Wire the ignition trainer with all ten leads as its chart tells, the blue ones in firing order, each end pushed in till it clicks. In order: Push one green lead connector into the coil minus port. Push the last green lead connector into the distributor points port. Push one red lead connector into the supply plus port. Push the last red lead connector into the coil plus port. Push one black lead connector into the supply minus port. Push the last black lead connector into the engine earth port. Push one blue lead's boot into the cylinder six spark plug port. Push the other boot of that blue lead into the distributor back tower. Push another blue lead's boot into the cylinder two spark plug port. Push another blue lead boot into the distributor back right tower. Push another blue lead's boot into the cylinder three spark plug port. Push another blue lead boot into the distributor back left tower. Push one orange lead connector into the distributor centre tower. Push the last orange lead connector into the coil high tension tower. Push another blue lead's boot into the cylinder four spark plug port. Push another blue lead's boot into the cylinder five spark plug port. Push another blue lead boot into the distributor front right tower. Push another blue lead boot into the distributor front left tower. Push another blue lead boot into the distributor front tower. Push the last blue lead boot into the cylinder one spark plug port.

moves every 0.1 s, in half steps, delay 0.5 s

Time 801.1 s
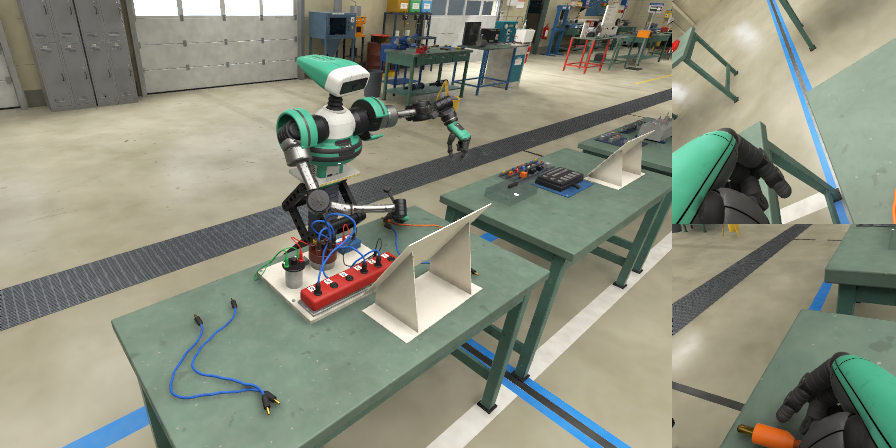C529 R566728671456576547573500568016t515525624i516568625m506544574r490540566l479539560e488687627 L632650674500600500425500566016t515475624i515432625m507456574r490460566l479461559e608628771

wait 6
R500502500t499503500i499498500
Rt500505500i500495500
hold
Rt499505500i500495500
Rt499504500i500495500
Ri500495500
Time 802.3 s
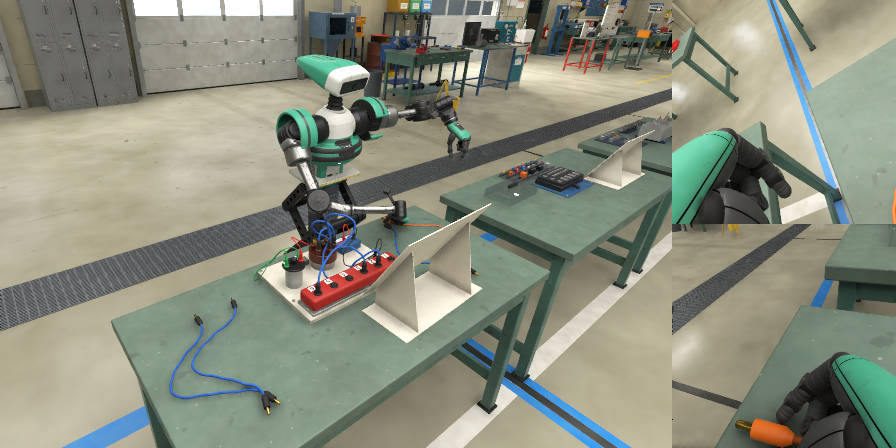C529 R566729671456576547573500568015t516526624i515568625m506544574r490540566l479539560e489687627 L632650674500600500425500566016t515475624i515432625m507456574r490460566l479461559e608628771

Rt499504500i501494500
Rt499505500i500499500
Rt499504499i501495499
Rt500512496i502487495m500500497r500500498l500501498
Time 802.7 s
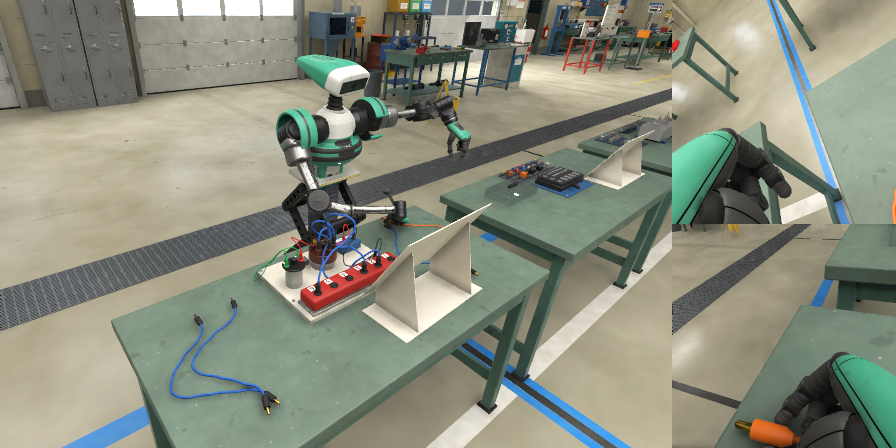C529 R566729671456576547573500568007t516531624i515562626m506544574r490540566l479539560e489687627 L632650674500600500425500566016t515475624i515432625m507456574r490460566l479461559e608628771

R499502502t501519493i504479492r500500497l501500497
Rt500518493i503481492m500500497l501500497
Rt500519493i502480492m500500497r500500497l501501497
Rt501520492i502479491m500500497r500500497l501501498
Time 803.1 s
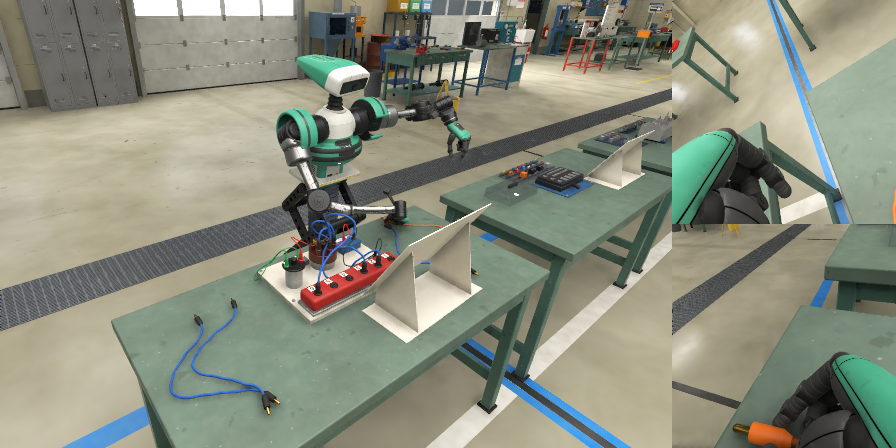C529 R566729671456576547573500568005t516532625i516560626m506544574r490540566l479539560e489687627 L632650673500600500425500566016t515475624i515432625m507456574r490460566l479461559e608628771

Rm500500497l500500498
Rm500500497r500501497l500500498
Rt501517494i493481491m500500497l500500498
Rt504518493i491479490m500500497r500501497l500501498
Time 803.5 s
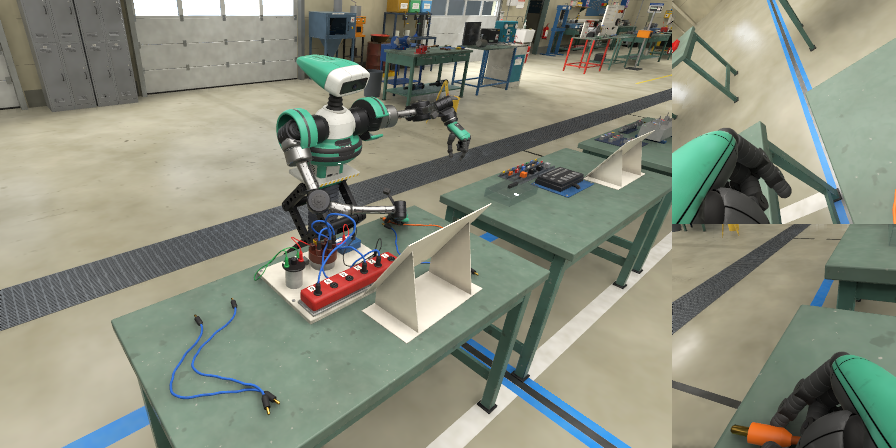C529 R566729671456576547573500568003t516533624i516558625m506544571r490540563l479539556e489687627 L632650674500600500425500566016t515475624i515432625m507456574r490460566l479461559e608628771

Rt506517494i495479490m500500497r500501497l500501498
Rt505517494i503482493
Rt503515495i502485494m500501498r500501498l500501499
Rt501516495r500501499l500501499
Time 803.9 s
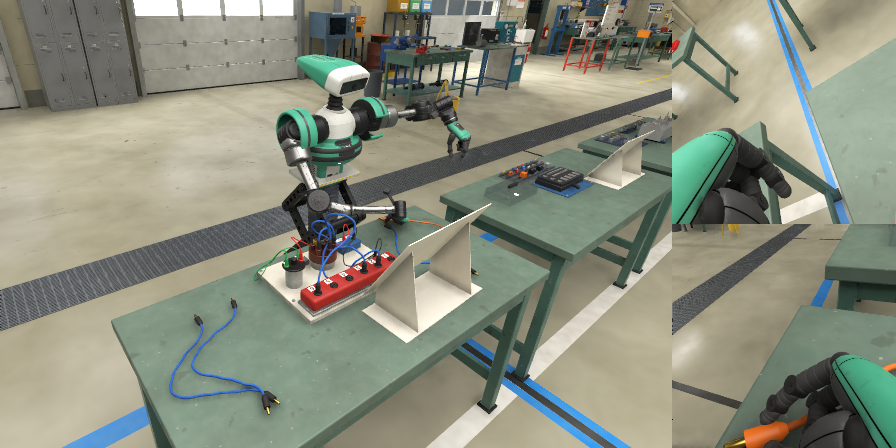C529 R566729671456576547573500568000t515535623i529556625m506544567r490541560l479540554e489687627 L632650674500600500425500566016t515475624i515432625m507456574r490460566l479461559e608628771

Rt500514496i502486495
Rt499508497i501492497r500501499
Rt500507498i501493498r500501500
Rt500509497i501492497
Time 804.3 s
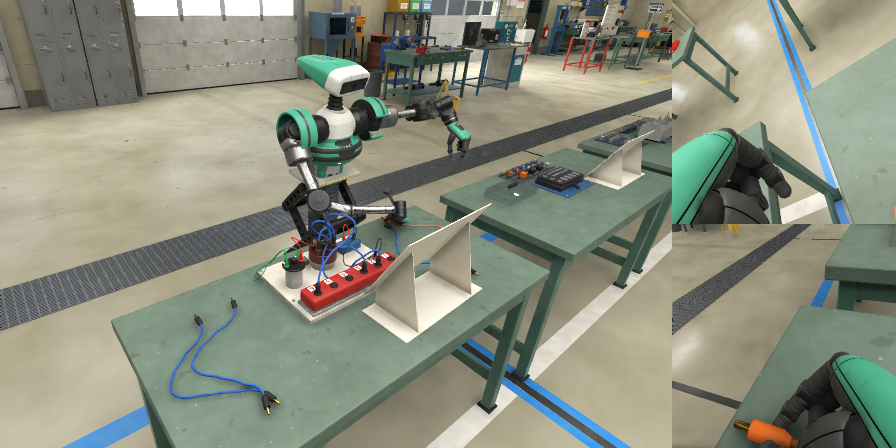C529 R566729671456576547573500568003t519533624i516558625m506544564r490542556l478541551e489687627 L632650674500600500425500566016t515475624i515432625m507456574r490460566l479461559e608628771

Rt500507498i501494498
Rl501500501
Rm500500501r500499501
Rt500506499i501495499
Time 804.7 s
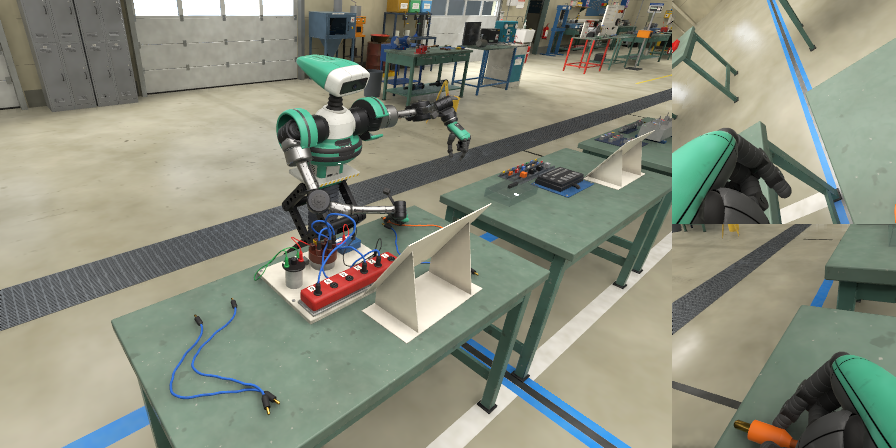C529 R566729671456576547573500568004t518533624i516558625m506545563r490543556l478542551e489687627 L632650674500600500425500566016t515475624i515432625m507456574r490460566l479461559e608628771

Rt500502500i500498500r499500500
Rt500499500i500501500m500500499r500501499l499500499
hold
Rt500499500i499502500
Rt500498500i499503500
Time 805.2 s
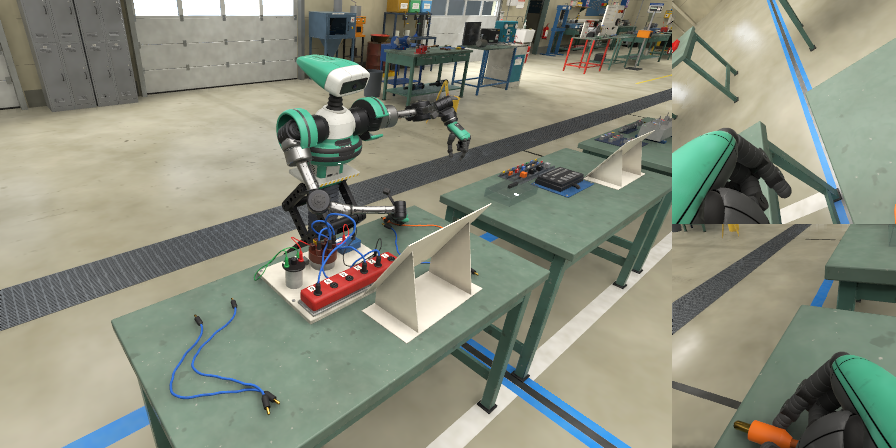C529 R566729671456576547573500568005t518532624i516559625m506545563r490543557l478542552e488687627 L632650674500600500425500566016t515475624i515432625m507456574r490460566l479461559e608628771

Rt500496500i499506500m500500501l501500501
Rt499494500i499510500m500500502r500500503l501498503
Rt498495500i499511500m500499507r500498506l502497504
Ri499509500m500499504r500496505l500499503
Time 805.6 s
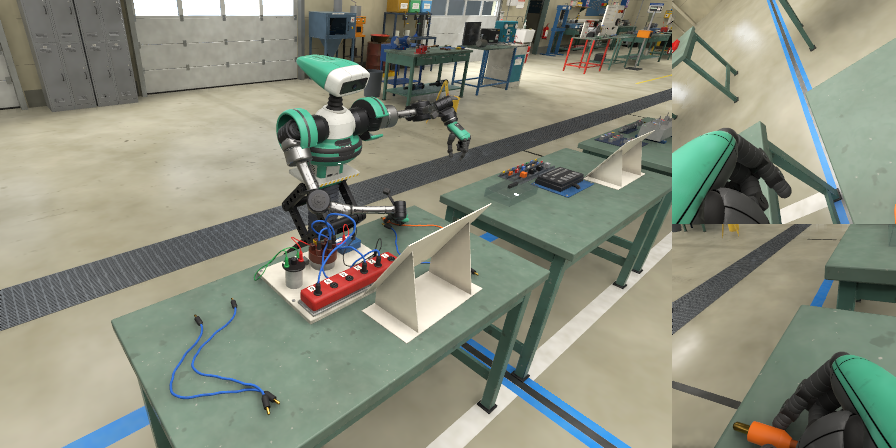C529 R566729671456576547573500568007t518530624i516559625m506545563r490543556l477542551e489687627 L632650673500600500425500566016t515475624i515432625m507456574r490460566l479461559e608628771

Rt498498500i500506500m500499507r500498505l500500502
Rt498500500i500505500m500500506r500499505l500500505
Rt498503499i501500500
Rt499509498i501492499m500500501r500500501l501500502
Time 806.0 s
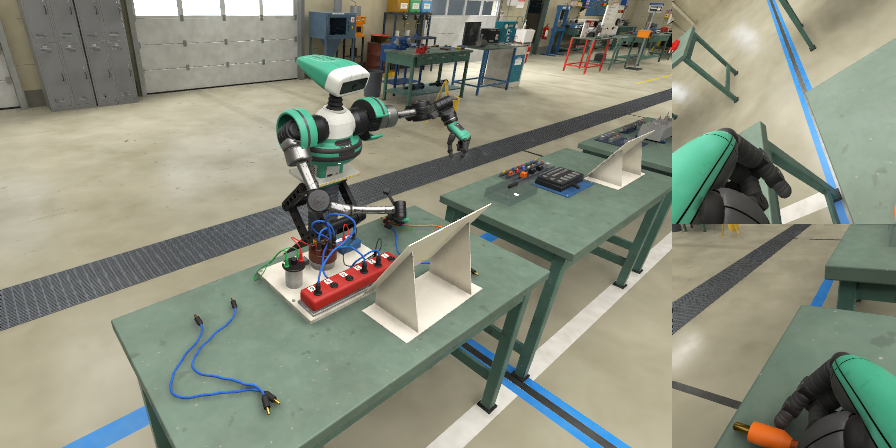C529 R566729671456576547573500568014t517526625i515565625m506545564r490543558l478541553e489687627 L632650674500600500425500566016t515475624i515432625m507456574r490460566l479461559e608628771

Rt499514497i501485498m500500497r500500497l501500498
Rt500514496i501486497
Rt500509498i501491498m500500497r500500497l501500497
Rt500502500i500498500m500500497r500500497
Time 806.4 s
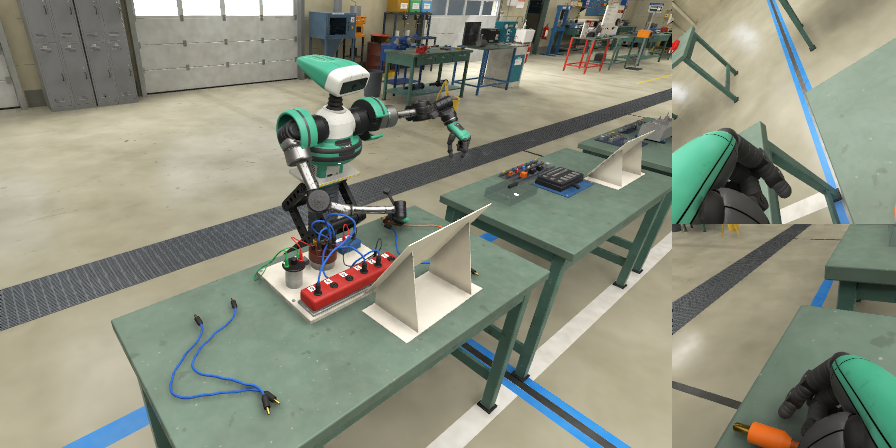C529 R566729671456576547573500568019t517525624i515574625m506544573r490540565l478539557e489687627 L632650674500600500425500566016t515475624i515432625m507456574r490460566l479461559e608628771

Rt499493502i499507502m500500497l500500498
R500502500t499494502r499501498l499501499
Rt500499500i500501500r499501500
Rt500505499i501494499r499501499
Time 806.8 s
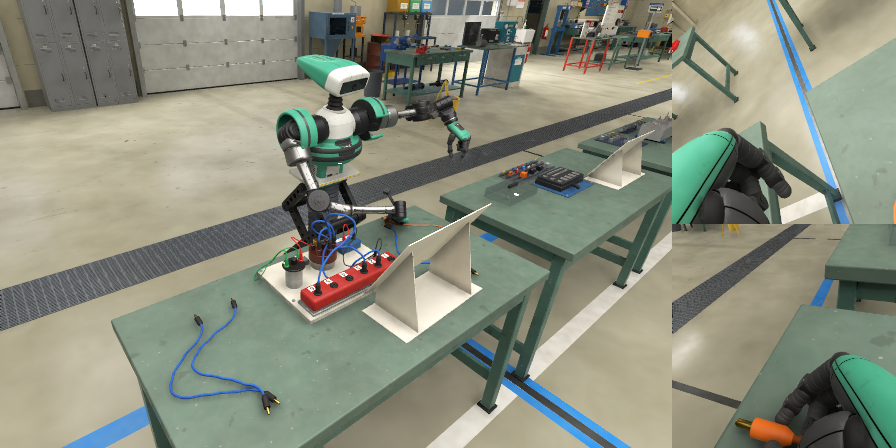C529 R566729671456576547573500568003t516536622i516562623m507544571r491540563l479539557e489687627 L632650674500600500425500566016t515475624i515432625m507456574r490460566l479461559e608628771

Rt500507498i501492498m500501498r500501498l500501498
Rt500508498i501492498m500500497
Rt499508498i500493498m500500497r500501497
Rt500509498i501492498m500501498l500500498
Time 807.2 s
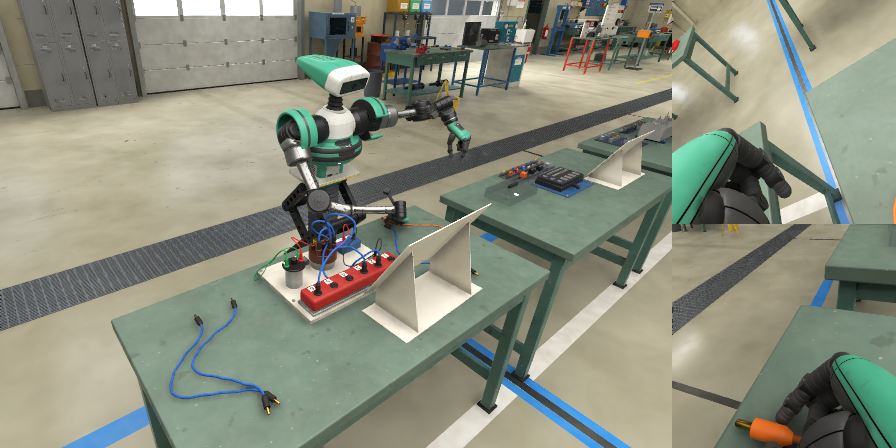C529 R566729671456576547573500568008t516532623i516567625m507544568r490540560l479540554e489687627 L632650674500600500425500566016t515475624i515432625m507456574r490460566l479461559e608628771

Rt500509497i501491497m500501498r500501498
R498482499r500501499
R495458496t499510497i501489497
R489428486497500496500t500507498i501493498r500501499l501501500
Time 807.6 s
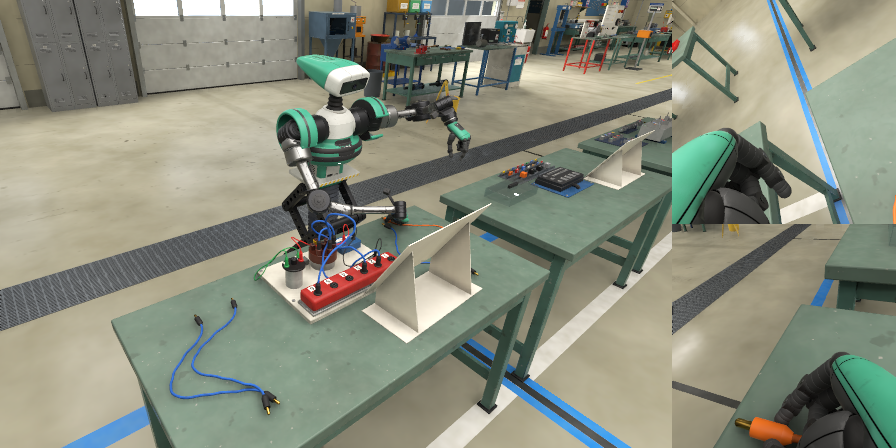C529 R566730671456576547573500568003t517536623i516563624m507544565r490541558l478541553e489687627 L632650673500600500425500566016t515475624i515432625m507456574r490460566l479461559e608628771

R481408475494498493500
R471402464491496487500t501508498i502491498
R461408455485494480500t501510497i502489497
R458418449480492473500i501489497
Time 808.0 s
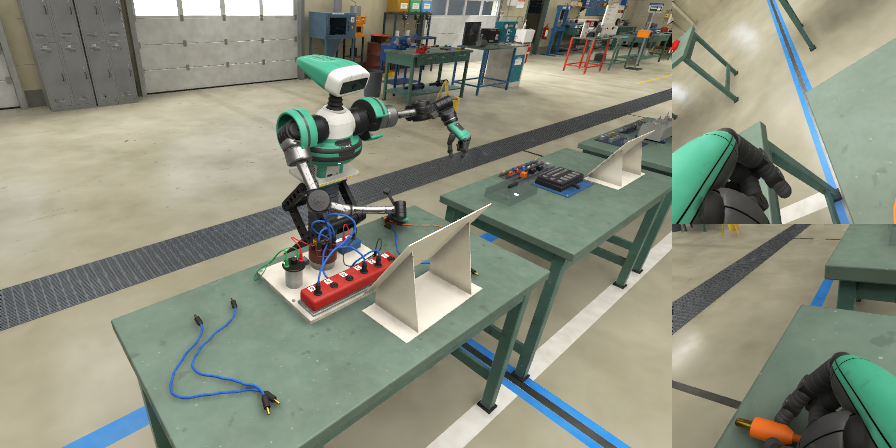C529 R566727671456576547573500568002t516536623i516562624m507545563r490542556l478541551e488687626 L632650673500600500425500566016t515475624i515432625m507456574r490460566l479461559e608628771

R454426447477492469500t501511496i501488496
R450432446477492469500
R448438442478492467500
R446442441476490467500
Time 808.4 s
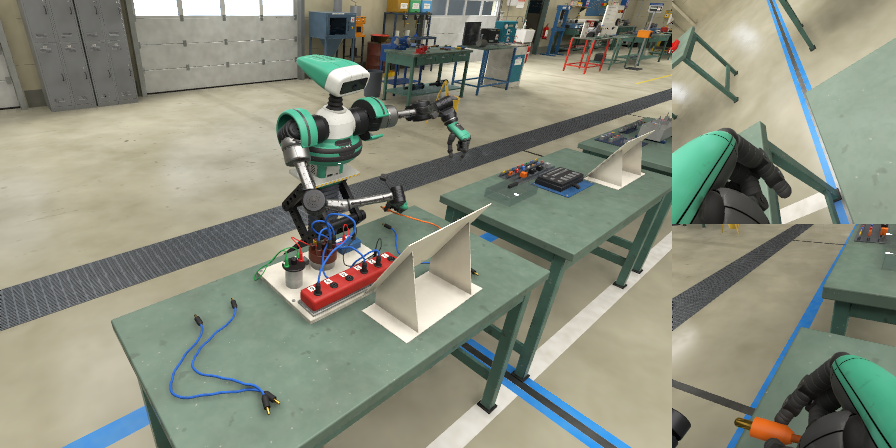C529 R562708664462582542572498569002t516536623i516563625m507545563r490543556l478542551e481683618 L632650674500600500425500566016t515475624i515432625m507456574r490460566l479461559e608628771

R444446440475490468500
R444448440475492468500
R442452440477492469500
R440456439477492469500
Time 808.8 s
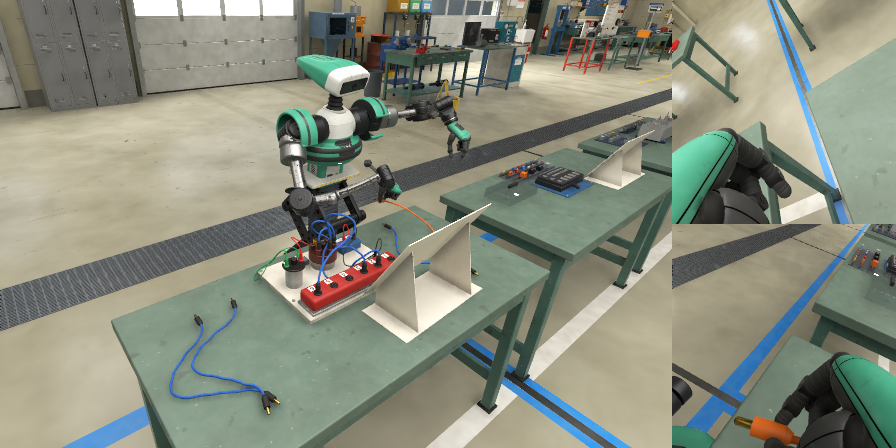C529 R553693651481595525568494573002t516537623i516562625m507545563r490543556l478542551e469678609 L632650674500600500425500566016t515475624i515432625m507456574r490460566l479461559e608628771

R439458438476492467500
R435460436476492467500
R433462435477492469500
R432466437478492472500
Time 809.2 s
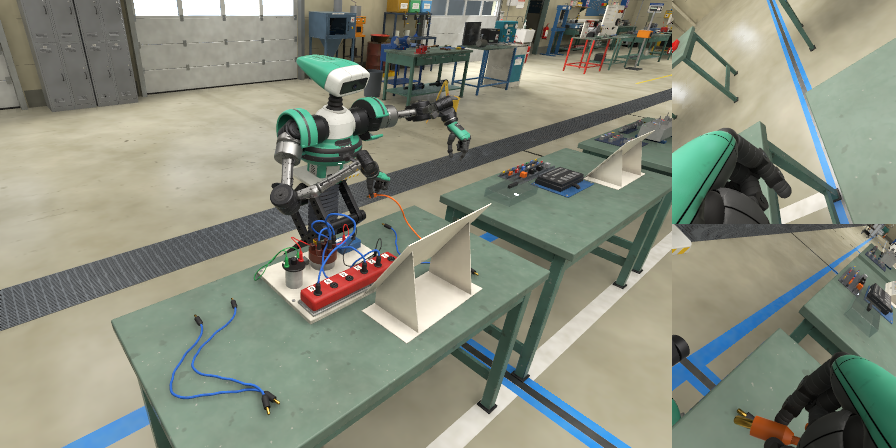C529 R542682638505600506562492578002t516537623i516562625m507545563r490543556l478542551e452672605 L632650673500600500425500566016t515475624i515432625m507456574r490460566l479461559e608628771

R436472439480492473500e412488556
R434476438480494473500e444534571
R428480433480494473500e471568579
R419488429480494473500e487570580
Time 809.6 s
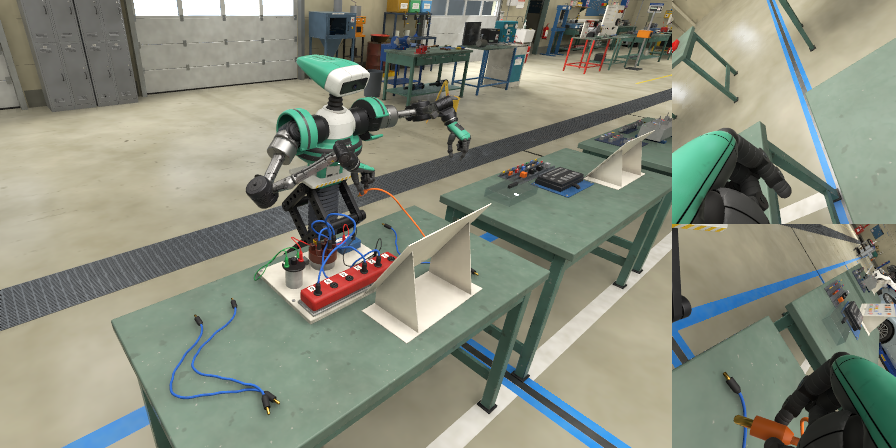C529 R531673625526596491556492583002t516537623i516562625m507545563r490543556l478542551e434667606 L632650673500600500425500566016t515475624i515432625m507456574r490460566l479461559e608628771

R415494427481496475500
R412504428482498478500
R412512430484498482500
R410524433489498486500
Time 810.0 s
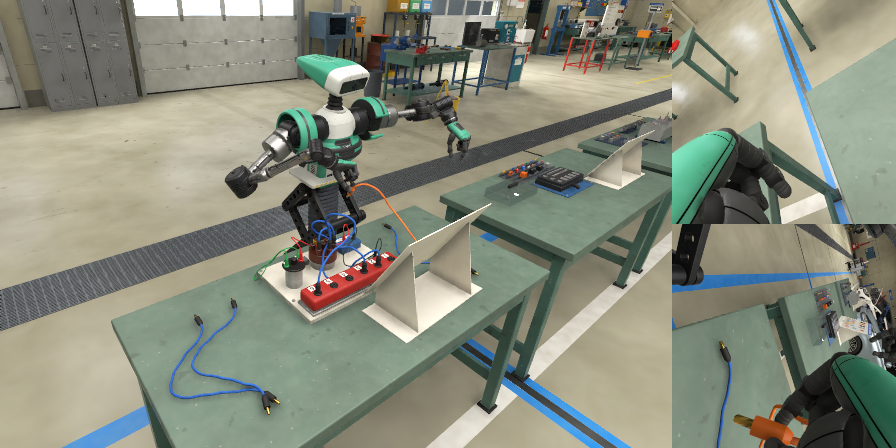C529 R515666610549584477549495587002t516537623i516562625m507545563r490543556l478542551e414669622 L632650674500600500425500566016t515475624i515432625m507456574r490460566l479461559e608628771

R411532436494498493500e485500528
R416538443499500497500e468480520
R427540452e462470515
R444536465e470474512
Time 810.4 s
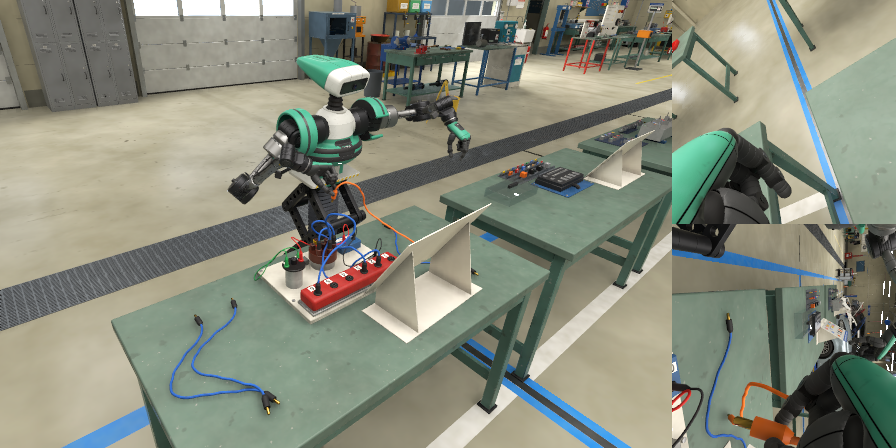C529 R497664595565569468545499589002t516537623i516562625m507545563r490543556l478542551e415680636 L632650673500600500425500566016t515475624i515432625m507456574r490460566l479461559e608629771

R461526475e484484506
R476516484
Rt501508498i501490497
R498502499t501504500i501495499
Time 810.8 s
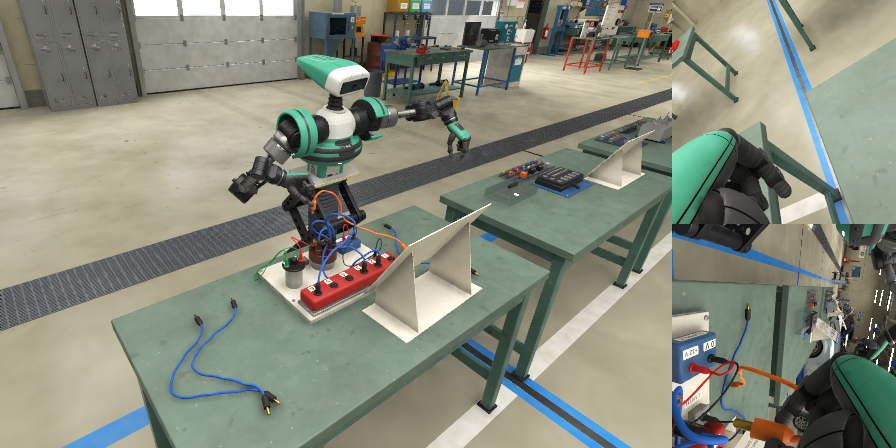C529 R479670583570564466543500590002t516537623i516562625m507545563r490543556l478542551e410678641 L632650673500600500425500566016t515475624i515432625m507456574r490460566l479461559e608629771

Rt501502500i501496499
Rt501503499m500500501r500500501l500499501
Rt501505499i500495499r500499501
Rm500500502
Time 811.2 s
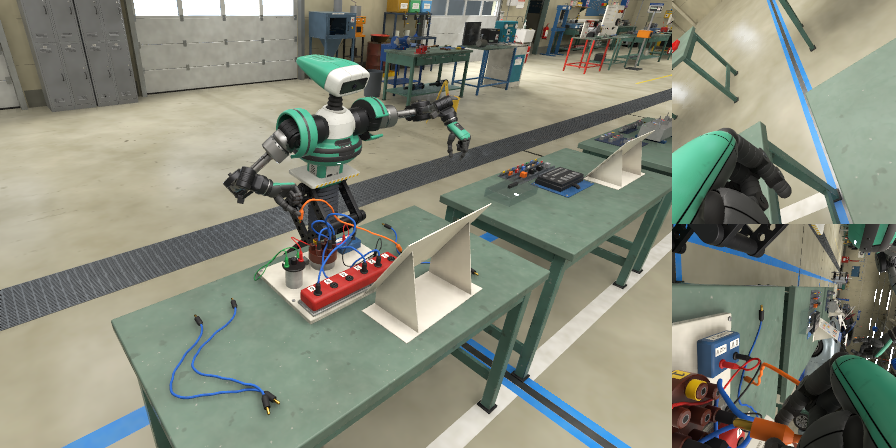C529 R471675579569564467544500590002t516537623i516562625m507545563r490543556l478542551e408676641 L632650673500600500425500566016t515475624i515432625m507456574r490460566l479461559e608628771

hold
hold
hold
hold
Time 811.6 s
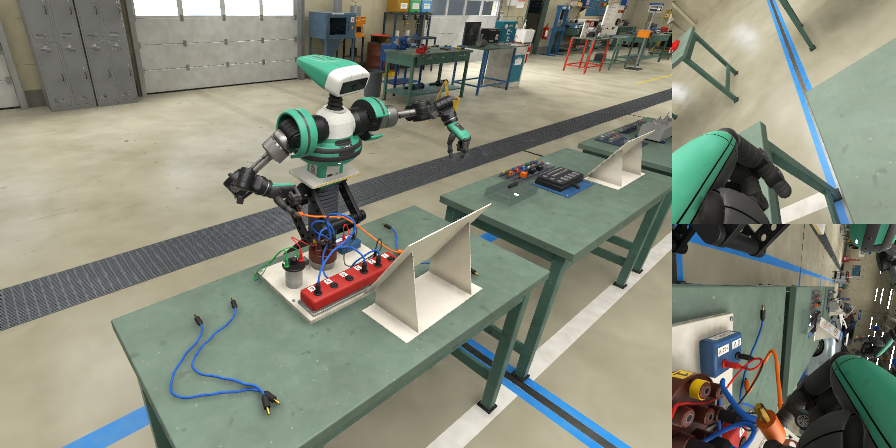C529 R471675579569564466544500590004t516535624i516562625m507545563r490543556l478542551e408676641 L632650674500600500425500566016t515475624i515432625m507456574r490460566l479461559e608628771

hold
Rt501505498i501495499r500500501
hold
hold
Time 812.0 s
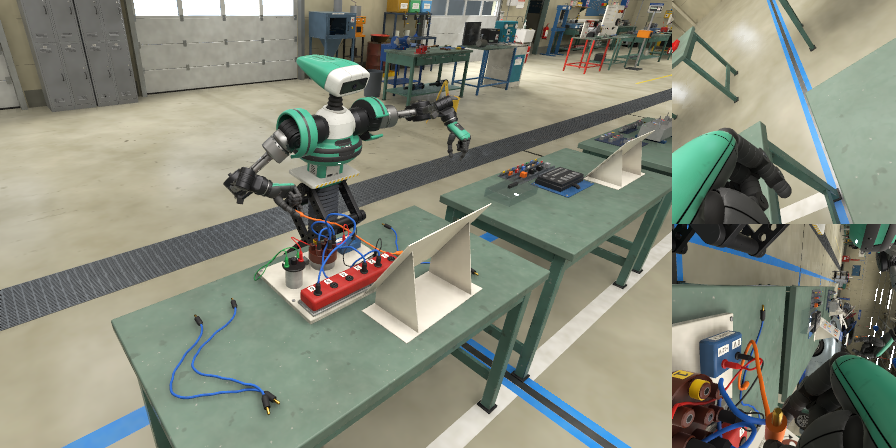C529 R471675579569564467544500590002t516536624i515562625m507545565r490542557l478541552e408676641 L632650673500600500425500566016t515475624i515432625m507456574r490460566l479461559e608628771

hold
R501476503
R506452507
R519444520506502501500
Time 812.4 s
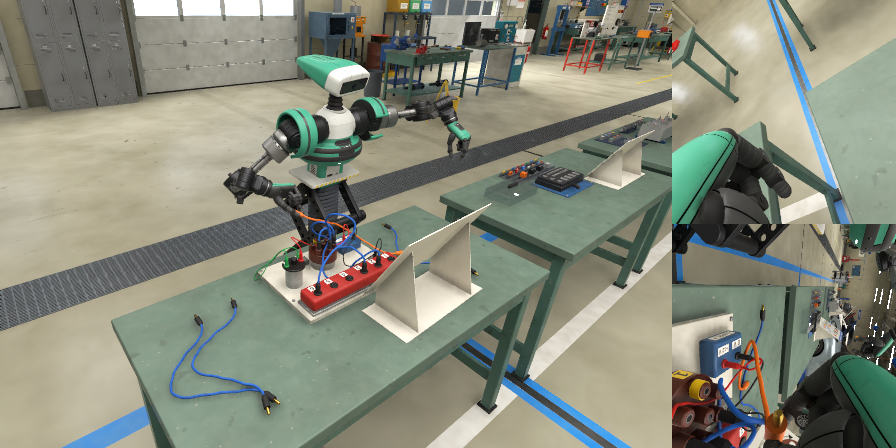C529 R471675579569564467544500590001t516537624i516562625m507545565r490542557l478541552e408676641 L632650673500600500425500566016t515475624i515432625m507456574r490460566l479461559e608628771

R534452536515504501500
R544472543529508500500t500506498i500494498
R547492542539510503500e493492501
R547500542544510505500t501508498i501492498m500500499r500501499
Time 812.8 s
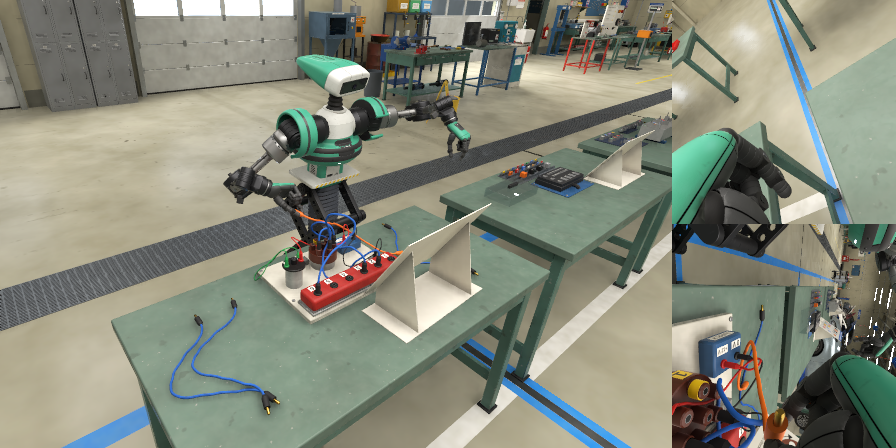C529 R472672579569564466544500590002t516537623i516562625m507545565r490542558l478541552e408675640 L632650673500600500425500566016t515475624i515432625m507456574r490460566l479461559e608628771

R548502545546508506500t501510497i501490497
R550504548546506506500t502511497i502489497r499501498l500501499
R554506550545504508500t502512496i502487496m500500499
R559508552543502512500t502514495i502486495e493484486
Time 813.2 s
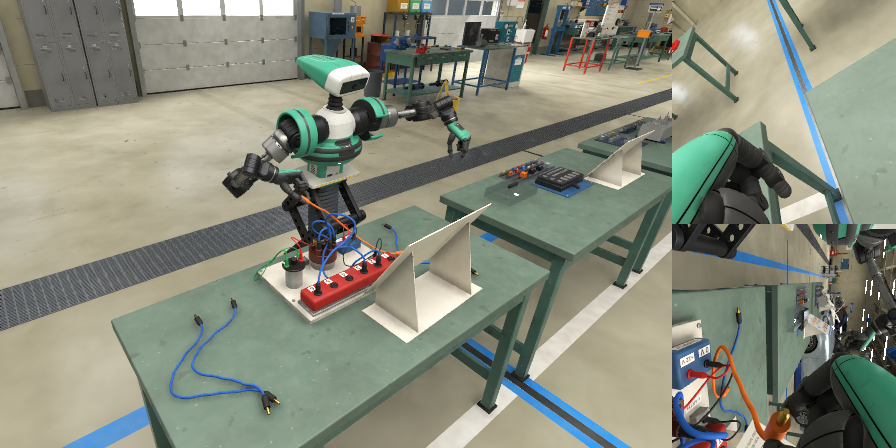C529 R479664586567569473548487587003t516536624i515562625m507545565r490542558l478541552e407674638 L632650674500600500425500566016t515475624i515432625m507456574r490460566l479461559e608628771

R560510555541500512500e493480481
R563514558539498512500e498480477
R567518560536498513500e501478470
R569520561533496515500
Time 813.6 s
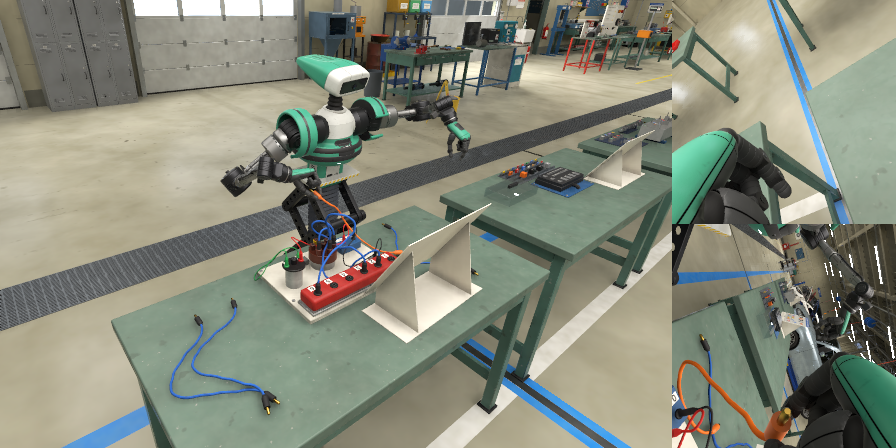C529 R490665597561579494555463575002t516537624i515562625m507545564r490543556l478542551e406672637 L632650673500600500425500566016t515475624i515432625m507456574r490460566l479461559e608628771

R569522564530494516500
R571526565530492516500
R569528564527492517500
R569530561524492520500e562524454
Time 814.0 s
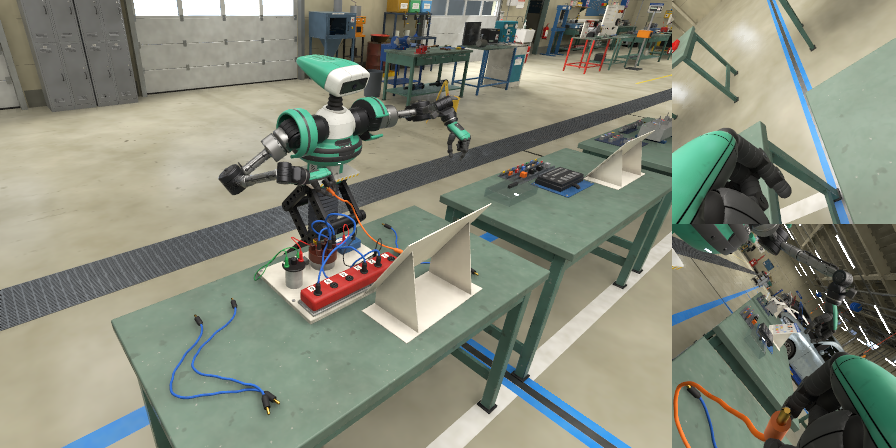C529 R503668609553583519559448562002t516537624i515562625m507545563r489543556l478542551e405666631 L632650674500600500425500566016t515475624i515432625m507456574r490460566l479461559e608628771

R571532560521490521500e582562468
R574534564518488522500
R574536564516488523500
R572538563513488524500
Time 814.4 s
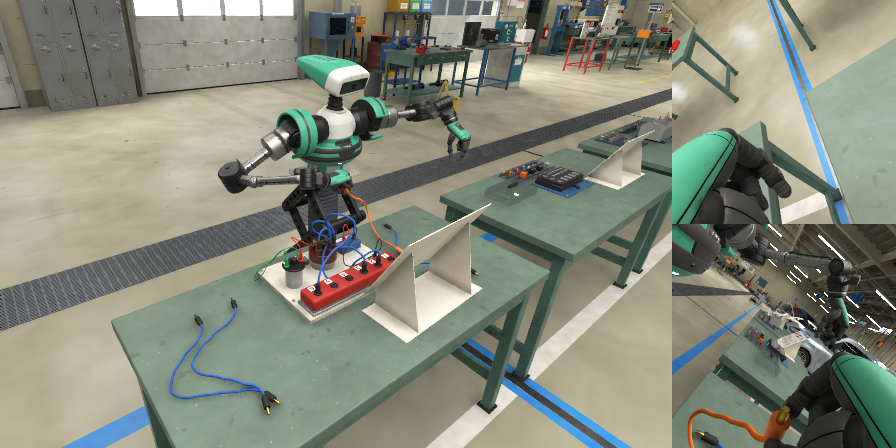C529 R518674624540582540563443552002t516537624i515562625m507545563r489543556l478542551e411660618 L632650674500600500425500566016t515475624i515432625m507456574r490460566l479461559e608629771

R570542562510486527500
R568546558506484529500
R566550558503484532500
R563552554497484534500
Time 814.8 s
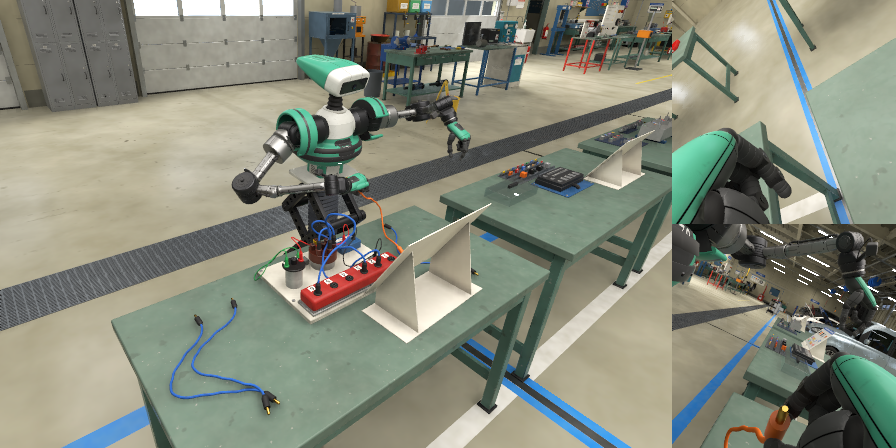C529 R533681638522580556569447549002t516537624i515562625m507545563r489543556l478542551e430673612 L632650673500600500425500566016t515475624i515432625m507456574r490460566l479461559e608629771

R561552553493486534500
R558554551488488534500
R554556550485488533500
R549560545479490530500
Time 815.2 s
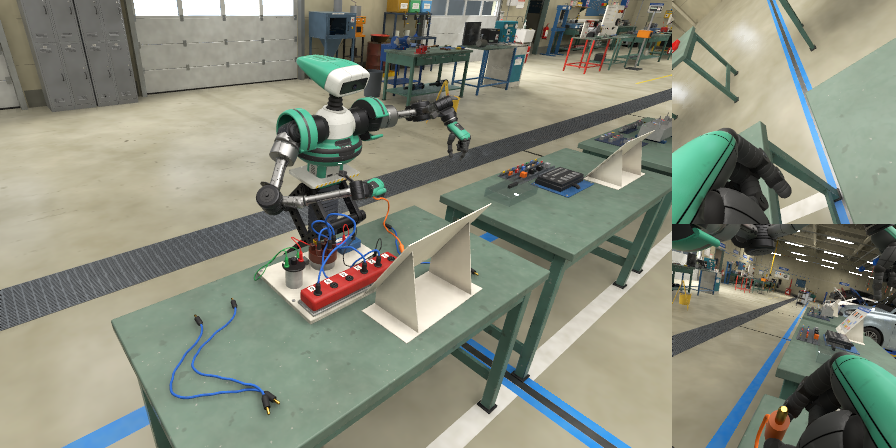C529 R546690652498577563574458553002t516537624i515562625m507545563r489543556l478542551e453681611 L632650673500600500425500566016t515475624i515432625m507456574r490460566l479461559e608629771

R543560540479492526500
R526540525486496516500
hold
hold
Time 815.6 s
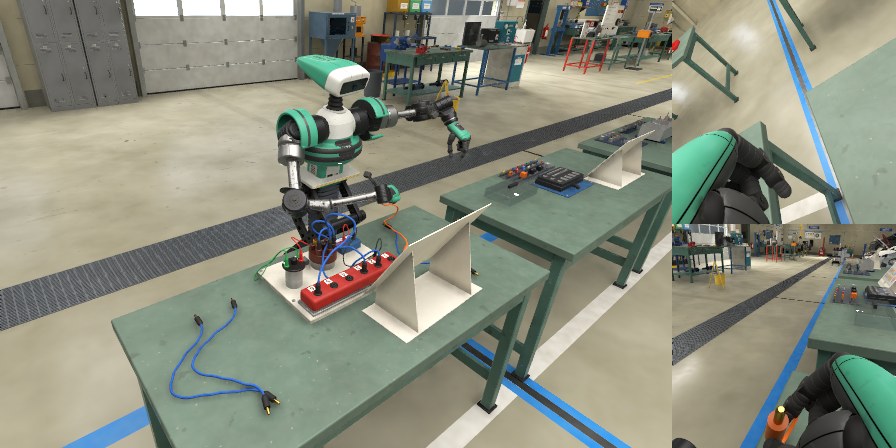C529 R558702663471576558575481563002t516537624i515562625m507545563r489543556l478542551e476681613 L632650673500600500425500566016t515475624i515432625m507456574r490460566l479461559e608629771

R498498499t500509497i502491498
Rt500506499i501495499
Rt499505499m500500501r500500501l501499501
Rr500499501
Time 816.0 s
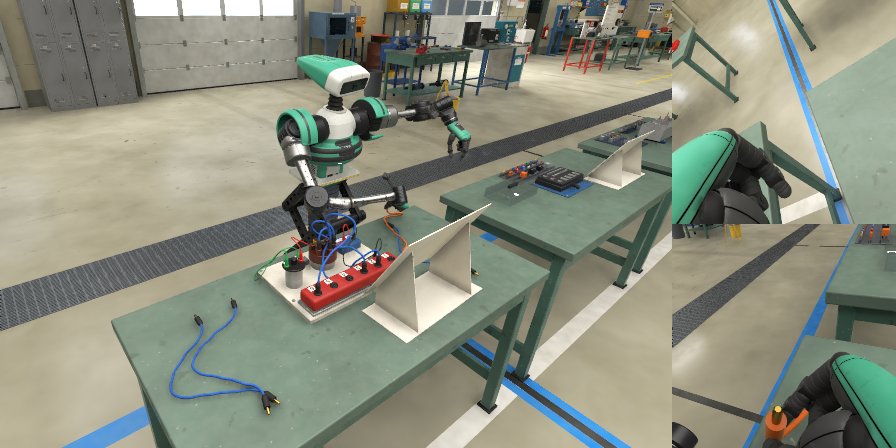C529 R565712669456576547573500568002t517537624i515562625m507545563r489543556l478542551e487680617 L632650674500600500425500566016t515475624i515432625m507456574r490460566l479461559e608629771

R501496498
R508482488498506499500
R517466479496514500500
R524462472492528503500
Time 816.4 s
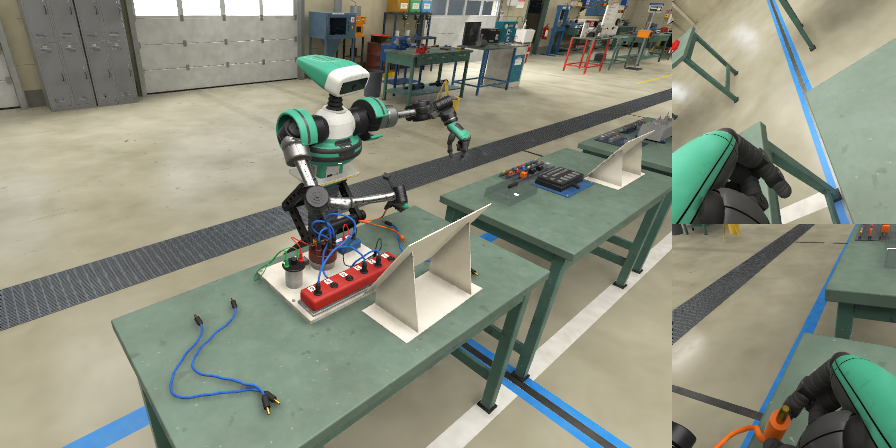C529 R565712669456576547573500568002t516537624i516563625m507545563r489543556l478542551e487680617 L632650673500600500425500566016t515475624i515432625m507456574r490460566l479461559e608629771

R526466468491542505500e478482472
R526470468489548504500
R525476470488548503500
R524482472489548506500t501507498i501493498
